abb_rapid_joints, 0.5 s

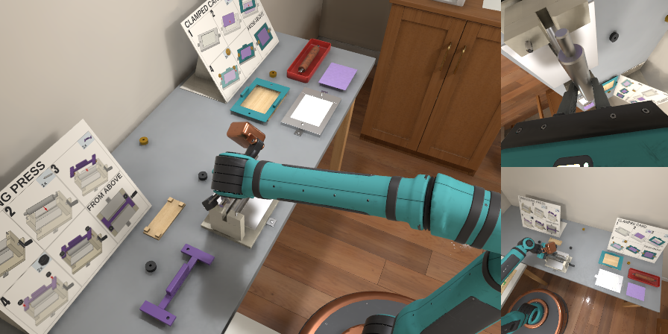R joints -2 -16 122 -40 64 114, 535 -111 940, 26 -57 -78, 95 -1 32, 27. Camera 176 519 1795, 31 -59 -75, -89 -46 -1
MoveAbsJ [-2.3,-16.4,122.5,-40.4,63.6,113.8], vmax, fine, tool0;
g_MoveTo 27.5;

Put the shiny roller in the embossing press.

MoveAbsJ [-2.1,-16.9,124.2,-41.3,62.3,114.7], vmax, fine, tool0;
g_MoveTo 0.4;
